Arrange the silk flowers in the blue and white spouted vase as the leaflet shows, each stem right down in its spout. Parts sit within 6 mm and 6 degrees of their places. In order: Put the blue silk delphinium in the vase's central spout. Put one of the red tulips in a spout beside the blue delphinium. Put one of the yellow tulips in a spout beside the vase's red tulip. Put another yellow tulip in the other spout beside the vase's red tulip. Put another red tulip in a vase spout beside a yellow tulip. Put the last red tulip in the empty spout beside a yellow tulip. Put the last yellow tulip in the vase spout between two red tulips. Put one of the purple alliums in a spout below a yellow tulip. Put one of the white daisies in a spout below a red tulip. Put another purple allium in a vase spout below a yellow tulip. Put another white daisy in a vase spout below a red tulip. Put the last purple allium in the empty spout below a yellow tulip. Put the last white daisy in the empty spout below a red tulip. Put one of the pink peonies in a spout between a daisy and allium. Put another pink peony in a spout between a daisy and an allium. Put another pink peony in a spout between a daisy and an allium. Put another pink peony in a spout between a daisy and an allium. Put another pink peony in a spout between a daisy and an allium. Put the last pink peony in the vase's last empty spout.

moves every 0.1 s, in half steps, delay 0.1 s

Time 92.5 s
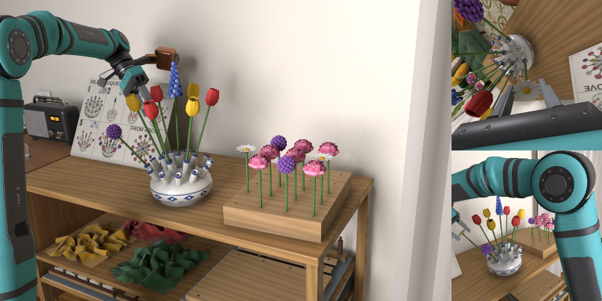C519 R438590585545582464455556570050

R509530482
R507522486
R504514491
hold
hold
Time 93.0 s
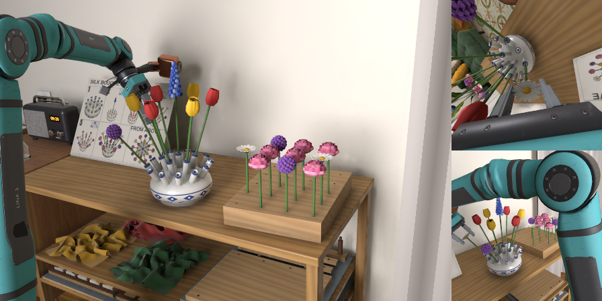C519 R439593583545582464455555570050

R498500499500500500500
hold
R499500497
hold
R499502497500500500516
hold
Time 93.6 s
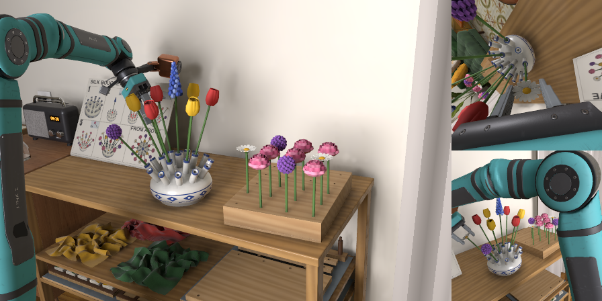C519 R439593583545582464455555570064

hold
R498500499
hold
R496490504
R492478512
R499454524
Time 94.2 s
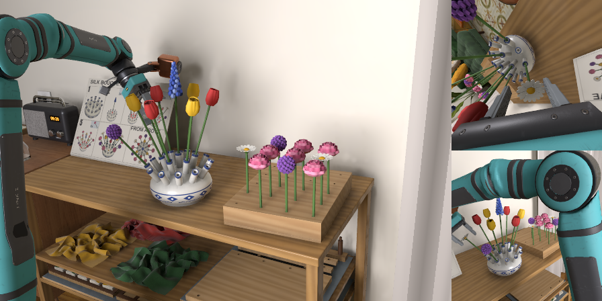C519 R439593584545582464455555570066

R511434532
R536412536
R561402535
R588402521
R609412505
